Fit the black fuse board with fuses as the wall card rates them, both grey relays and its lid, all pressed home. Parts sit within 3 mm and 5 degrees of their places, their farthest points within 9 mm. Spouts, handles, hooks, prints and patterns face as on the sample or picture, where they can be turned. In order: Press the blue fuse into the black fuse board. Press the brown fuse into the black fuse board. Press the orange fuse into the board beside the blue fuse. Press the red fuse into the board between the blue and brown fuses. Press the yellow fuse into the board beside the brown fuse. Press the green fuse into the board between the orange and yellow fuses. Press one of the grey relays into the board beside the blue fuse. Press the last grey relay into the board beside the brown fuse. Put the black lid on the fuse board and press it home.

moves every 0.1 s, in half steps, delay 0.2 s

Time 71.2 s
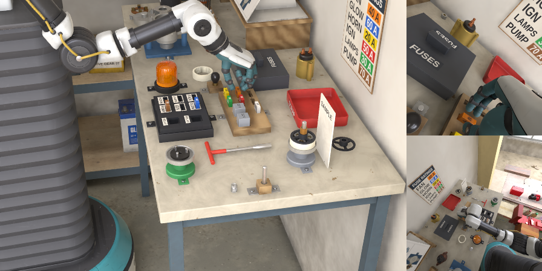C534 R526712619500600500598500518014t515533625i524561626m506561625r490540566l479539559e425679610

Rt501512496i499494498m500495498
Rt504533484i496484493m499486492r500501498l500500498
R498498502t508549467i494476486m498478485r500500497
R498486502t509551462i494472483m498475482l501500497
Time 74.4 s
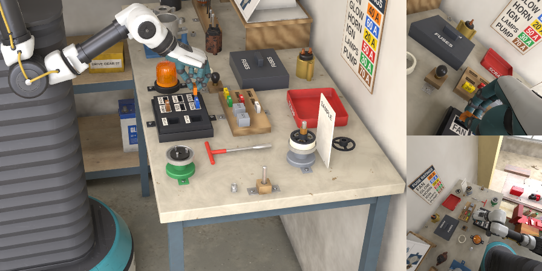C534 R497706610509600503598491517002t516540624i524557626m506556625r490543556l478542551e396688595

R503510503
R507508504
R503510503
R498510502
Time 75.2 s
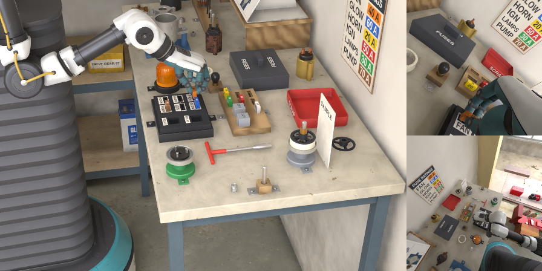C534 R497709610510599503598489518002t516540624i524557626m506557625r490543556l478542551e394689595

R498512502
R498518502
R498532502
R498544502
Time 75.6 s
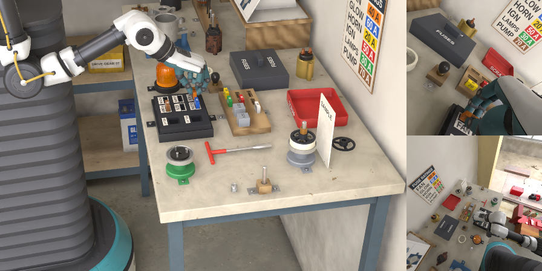C534 R497710610511599503598489518002t516540624i524557626m506557625r490543556l478542551e393689595

R498540502
R498534502t509549463i493471484m498474483
R498520502
R498506502
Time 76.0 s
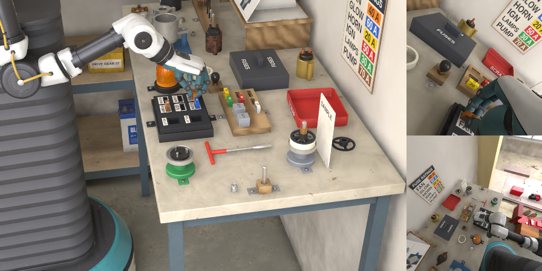C534 R497711610513599503598487518002t516540623i524557626m506557625r490543556l478542551e392689595

R498496502
R498490502
hold
hold
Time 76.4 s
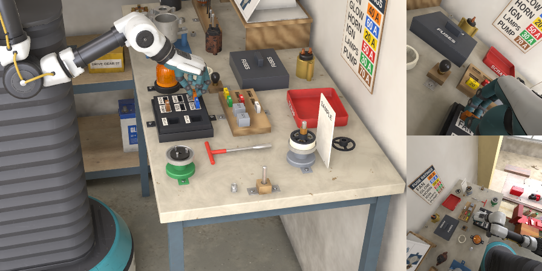C534 R497711610510599503598490518002t516540623i525557626m506557625r490543556l478542551e393689595

R497494503t505540476i494477489m498479488
R498496502t501515494i498492497m500492496
Rt500499500i500501500m500501500
R497496503t500497500i499503500m499503500
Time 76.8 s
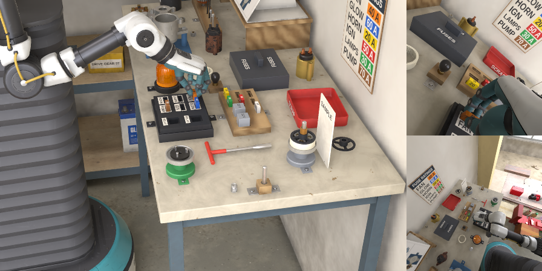C534 R497711610510599503598490517002t516540624i525557626m507557625r490543556l478542551e393689596

R497488503t500496500i500505500m499504500
R500478502t499493500i499504499m499505499r500498504l500498504
R506464501r500499503l500499503
R516456502498500502500t499497501i499500500m500501500r500498507l501498506
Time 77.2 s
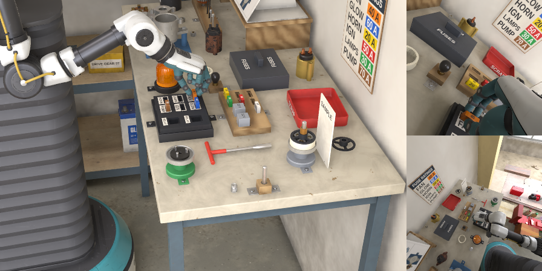C534 R496710610510599503598490517010t516536624i525562626m506561626r490543556l478542551e393689596

R539466500497500505500i500499500m500499500r500500504l500499503
R564482498498500508500i500499500r500500504l500500503
R587494497498500510500r500500502l500500502
R597496497498500510500r500500502
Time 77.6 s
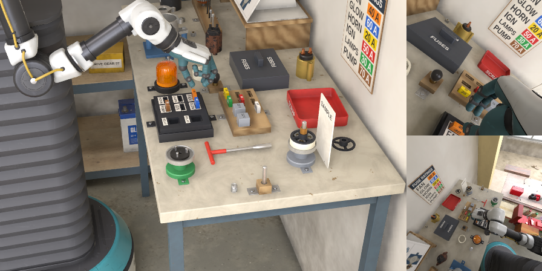C534 R501703610508600502598492518016t515531625i524562626m506563625r490541562l478540556e399688596

R595496497496500507500
R582500498497500505500r500499501l501500501
R562508499497500503500r500499501
R545514500r500499501
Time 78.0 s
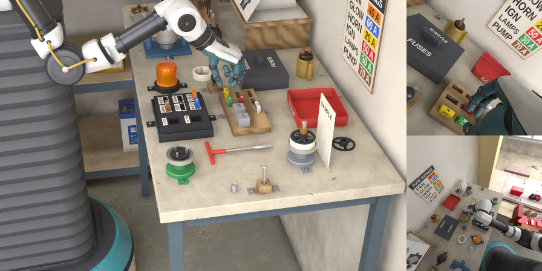C534 R520703609501600501598499518016t515532625i524562626m506563625r490541565l478540558e419682599

R523516499l500499501
R508512500
R500506502
hold
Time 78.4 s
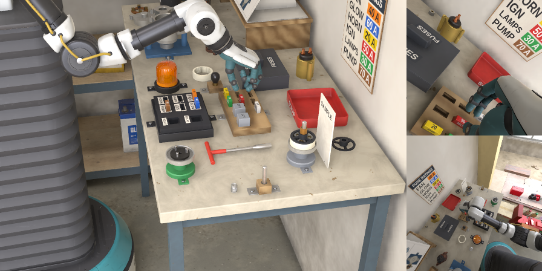C534 R528706608500600500598500518016t515532625i524562626m506563625r490540566l479539559e428678601

hold
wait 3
R496496501
hold
hold
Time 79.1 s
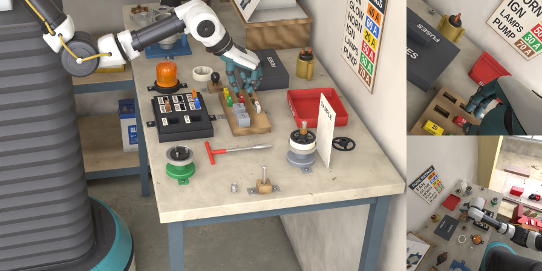C534 R528707608500600500598500518016t515532625i524562626m506563625r490540566l479539560e427678602

hold
R498506502
R496518501
R496528501
R498530502t500506500i500494500m500496500
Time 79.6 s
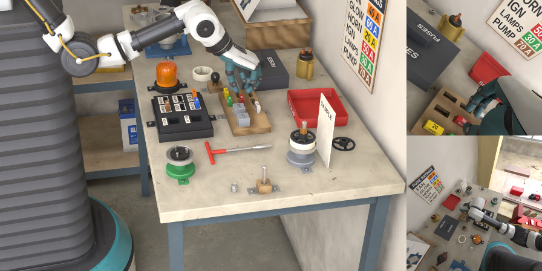C534 R528708608500600500598500518016t515532625i524562626m506563625r490540566l479539560e427678602

R498522502
R498512502t500506499i500494499m500496500
Rt500506499i500495499m500495500
Rt500501499i500499499m500498500
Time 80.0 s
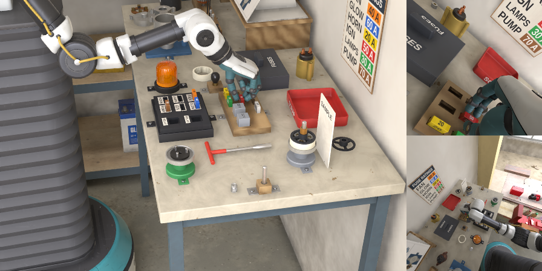C534 R528714608500600500598500518008t515536625i524558626m506560625r490540566l479539560e426679602

Rt502522491i497489496m500491495r500500499l500501499
R498498502t506541477i495480490m499482489r500500497l501500497
R498488502t509552462i493472485m498475484l501501497
R498472502t509550463r500500497
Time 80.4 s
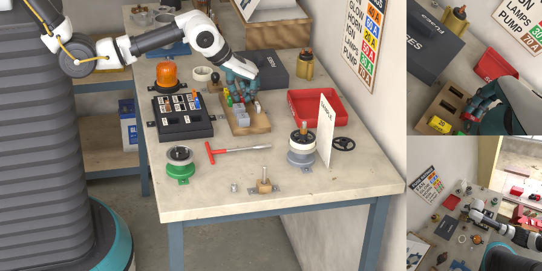C534 R528714608500600500598500518005t515537624i524557625m506558625r490540566l478539559e426679602

R498448502i494472484r500500497l501500498
R494430501l500500498
R479430495502500500500t509548464m498475484r500500497l500500498
R457444490502500498500
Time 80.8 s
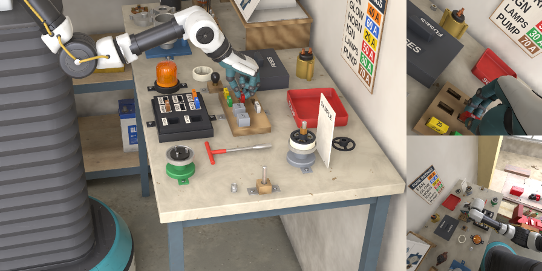C534 R528710608500600500598500518002t515540623i524556625m506558625r490540562l479540556e426678602

R426468483503500497500i494471484r500501497l500501498
R401486476501502494500
R387496473504502493500
R385498472504500493500t509548465r499501498l500501498
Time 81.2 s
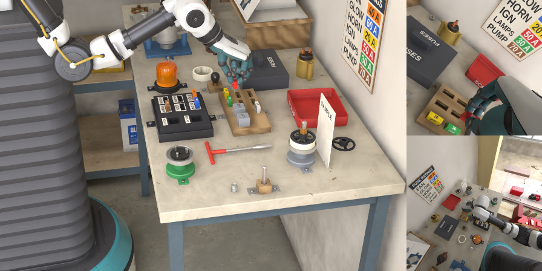C534 R520699606502600501598498517002t515540623i524557625m506558625r490540559l479540554e422680597

R393500474503500495500
R408502480503500497500
R433516487r500502499
R461528493
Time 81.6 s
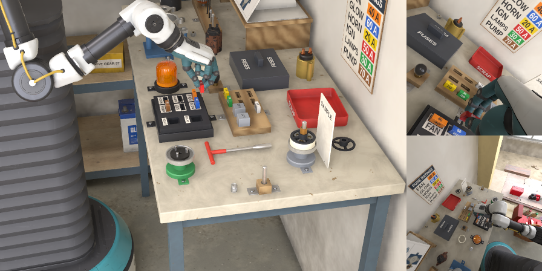C534 R499699601507600503598493517002t515540623i524557625m506558625r490541556l478541551e400684580

R482532498
R496524501
R500512502
hold
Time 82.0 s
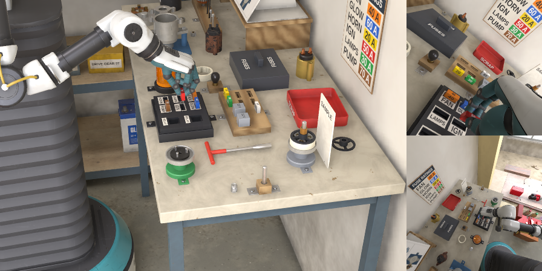C534 R489704598508600504598492516002t515540623i524557625m506558625r490543556l478541551e388682572

hold
hold
hold
hold
R503498503
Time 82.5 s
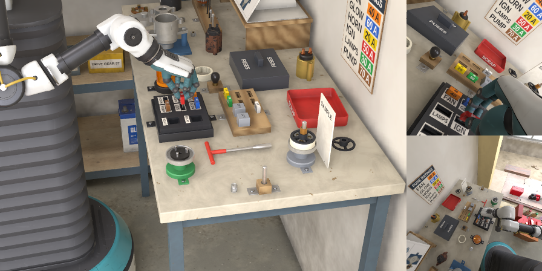C534 R489706598507600504598492516002t515540623i524557625m506558625r490543556l478541551e388683573

hold
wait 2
R498500502500502498500
R498502502500504498500
R498508502500504500500
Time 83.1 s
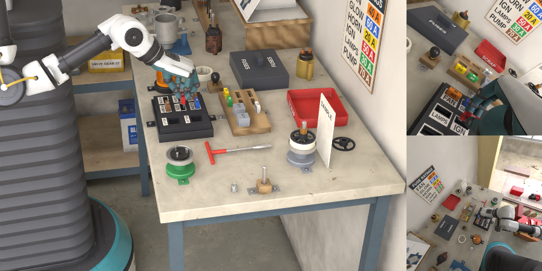C534 R489706598507600504598492516002t515540623i524557625m506558625r490543556l478541551e388683573

R500510502
R503510503t509547466m498474483
R505508503
R503508503
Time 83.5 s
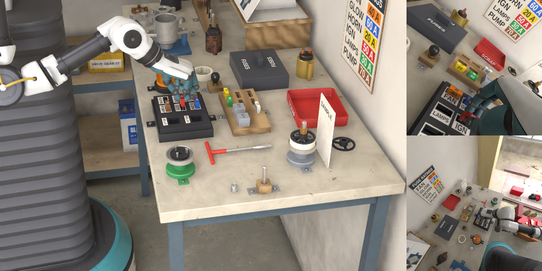C534 R489707598508600504599492514002t515540623i524557625m506558625r490543556l478541551e387683574

R500512502
R498516502
R500520502
R500532502
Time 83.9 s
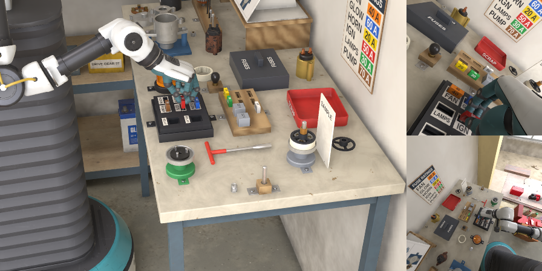C534 R489709598508600504599492514002t515540623i524557625m506557625r490543556l478541551e387684575

R500544502
R500538502t509548463i494472484m498476484
R500534502
R500520502
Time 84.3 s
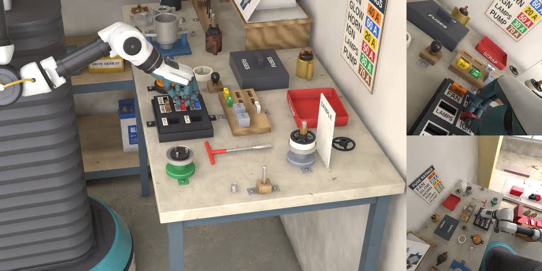C534 R489711598510599504598490514002t515540623i524556625m506557624r490543556l478541551e386684576

R500506502
R500498502
R500492502
R500490502
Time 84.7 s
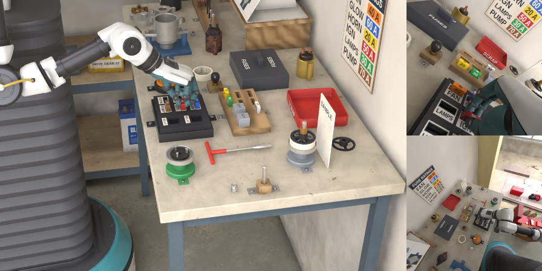C534 R489711598509600504599491514002t515540623i524557625m506557624r490543556l478541551e386684576

hold
hold
R499494504t506539476i495478489m499481489
R499496504t502515494i498492497m500493497
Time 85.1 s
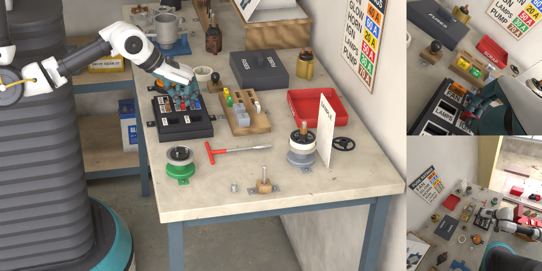C534 R489711598507600504599492514002t515540623i524557625m506557624r490543556l478541551e386684576

R500498502t500499500i500501500m501501500
R500496502t500497500i500503500m501503500
R500488502t500496500i500505500m500505500
R501476504t500494500i500505500m500505500r500498504l500500503
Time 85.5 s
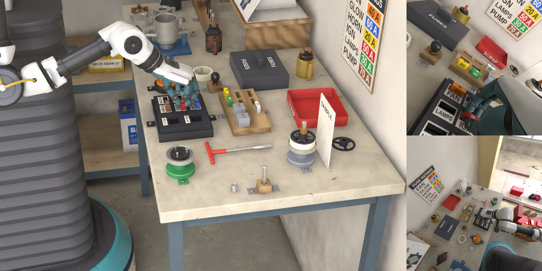C534 R489711598508600504599492514006t515538624i524558626m507559625r490543556l478541551e386684576

R507464506i499502500m500503501l500499503
R516458512500500502500t500497501m500499501r500498507l501498506
R536468524497500503500i500499500m500498500r500500504l500499503
R559482540497498505500r500500502l500500503
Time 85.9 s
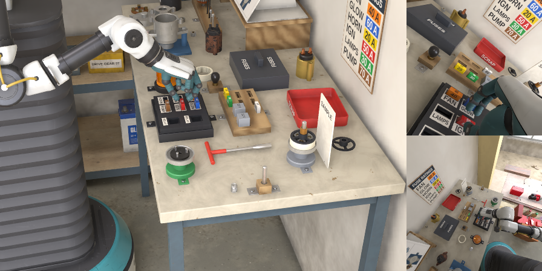C534 R490706599508600504599492514016t515532624i524563625m506564625r490541559l478541554e388684575

R580494555496496507500r500500502l500500502
R591496561496496507500
R587498560496496507500r500500502
R576500554497498505500r500500502l501500501
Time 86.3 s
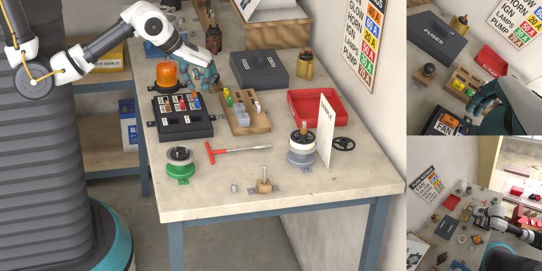C534 R502703606504600502599496516015t515532624i524562626m506562625r490541563l478540558e401686589

R558506542497498503500
R540512531
R521516517l500499501
R508514508
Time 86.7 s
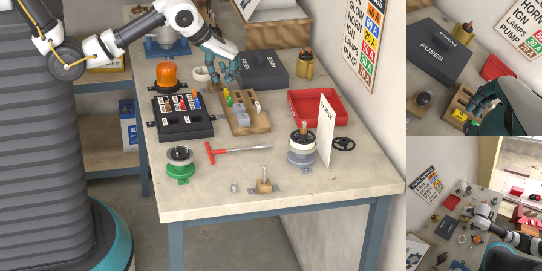C534 R516704616500600500598500518015t515532624i524562626m506562625r490541565l479540559e418683606

R500508502
R498502502
hold
hold
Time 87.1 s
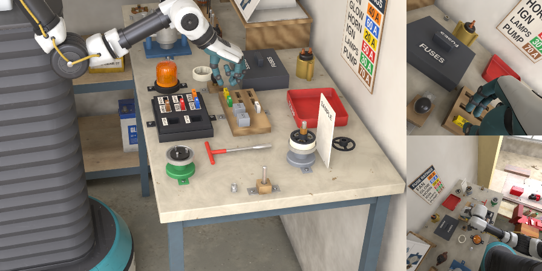C534 R519707617500600500598500518015t515532624i524562626m506562625r490541566l478539560e420682608

hold
hold
R496496501
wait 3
R498506502
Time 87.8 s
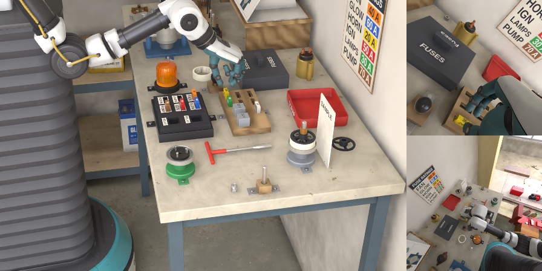C534 R518707617500600500598500518015t515532624i524562626m506562625r490541566l478539560e419682608

R498518502
R498528502
R500530502t500505500i500494500m500495500
R500522502
R498510502t500505500i500494500m500495500
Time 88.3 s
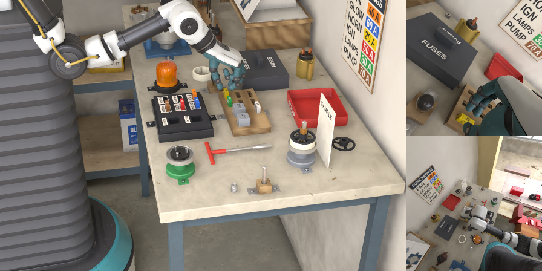C534 R518711617500600500598500518015t515532624i524562626m506562625r490541566l478539560e418683608

R498502502t500505500i500494500m500495500
Rt501510497i499494498m500496498
Rt504531484i496484492m499486492r500500498l501501498
R498498502t508547468i494476486m498478485r500500497
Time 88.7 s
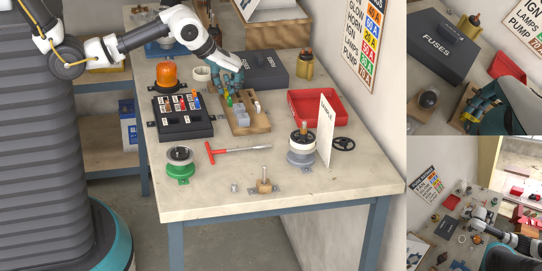C534 R518714617500600500598500518006t515535625i524556626m506557626r490541566l478539560e417683608

R498486502t509550463i493473484m497475483l501500497
R498472502t509549464i493472484r500500497l501500497
R496448501t509548465i494471484m498474483r500500497
R492430498i493471484l500500498
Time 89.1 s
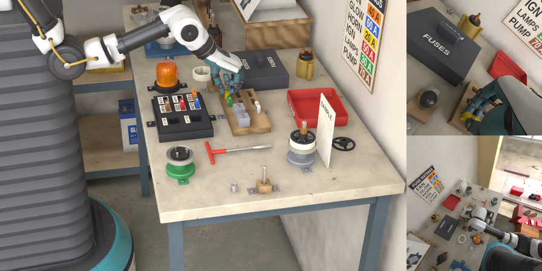C534 R518714617500600500598500518002t515539623i524556625m506556625r490541563l479539558e418683608

R477430495r500500497l500500498
R453446490500500498500
R422472483503502497500r500501497l500501498
R399486475503502495500
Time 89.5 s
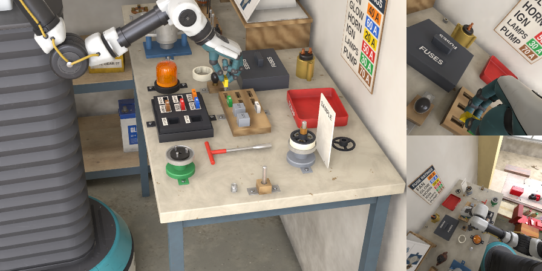C534 R517702617500600500598500518002t515539623i524556626m506556625r490540560l479539555e419682608

R385496472504502493500
R381496472504500493500i493471483r499501498l500501498
R391498476503500495500
R406502479503500497500
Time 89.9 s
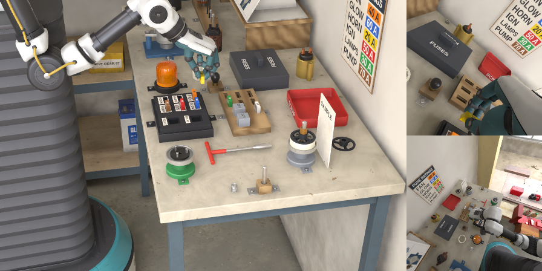C534 R499699612504600502599495516002t515539623i524556626m506556625r490541558l479540553e403688600

R434516485
R457530492500500500500
R480532498
R494524501
